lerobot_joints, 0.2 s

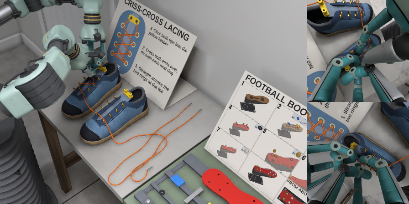R joints 118 9 -106 101 -106 58 44, 513 121 151, 37 41 -84, -69 -49 -54, 18, tips 0 24 115, 12 7 147, -12 7 147. L joints 100 37 -84 83 -96 108 -131, 524 135 150, -14 -42 -90, -80 -49 35, 10, tips 0 -27 100, 6 -3 145, -4 -3 145. Torso joints 203. Base. Camera 461 -954 1000, 18 69 -70, 97 -26 0
{"right_j1.pos": 117.7, "right_j2.pos": 8.8, "right_j3.pos": -106.2, "right_j4.pos": 100.7, "right_j5.pos": -105.5, "right_j6.pos": 58.4, "right_j7.pos": 43.9, "right_grip.pos": 13, "right_thumb_x.pos": 0.0, "right_thumb_y.pos": 24.3, "right_thumb_z.pos": 114.7, "right_index_x.pos": 11.7, "right_index_y.pos": 6.6, "right_index_z.pos": 146.8, "right_middle_x.pos": -11.7, "right_middle_y.pos": 6.7, "right_middle_z.pos": 146.8, "left_j1.pos": 99.6, "left_j2.pos": 36.8, "left_j3.pos": -84.2, "left_j4.pos": 82.9, "left_j5.pos": -95.7, "left_j6.pos": 108.1, "left_j7.pos": -130.6, "left_grip.pos": 7, "left_thumb_x.pos": 0.0, "left_thumb_y.pos": -27.5, "left_thumb_z.pos": 100.2, "left_index_x.pos": 5.5, "left_index_y.pos": -2.8, "left_index_z.pos": 144.9, "left_middle_x.pos": -4.2, "left_middle_y.pos": -2.5, "left_middle_z.pos": 144.9, "t1.pos": 202.5, "forward.pos": 0.0, "left.pos": 0.0, "turn_left.pos": 0.0}

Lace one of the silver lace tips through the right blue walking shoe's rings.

{"right_j1.pos": 117.7, "right_j2.pos": 8.8, "right_j3.pos": -106.1, "right_j4.pos": 100.4, "right_j5.pos": -105.3, "right_j6.pos": 58.4, "right_j7.pos": 43.6, "right_grip.pos": 13, "right_thumb_x.pos": 0.0, "right_thumb_y.pos": 24.2, "right_thumb_z.pos": 114.3, "right_index_x.pos": 11.5, "right_index_y.pos": 6.5, "right_index_z.pos": 146.7, "right_middle_x.pos": -11.8, "right_middle_y.pos": 6.9, "right_middle_z.pos": 146.8, "left_j1.pos": 99.6, "left_j2.pos": 36.8, "left_j3.pos": -84.2, "left_j4.pos": 82.9, "left_j5.pos": -95.7, "left_j6.pos": 108.1, "left_j7.pos": -130.6, "left_grip.pos": 11, "left_thumb_x.pos": 0.0, "left_thumb_y.pos": -27.4, "left_thumb_z.pos": 100.6, "left_index_x.pos": -9.9, "left_index_y.pos": -0.4, "left_index_z.pos": 135.4, "left_middle_x.pos": 11.2, "left_middle_y.pos": -2.0, "left_middle_z.pos": 136.8, "t1.pos": 202.5, "forward.pos": 0.0, "left.pos": -0.2, "turn_left.pos": 0.0}
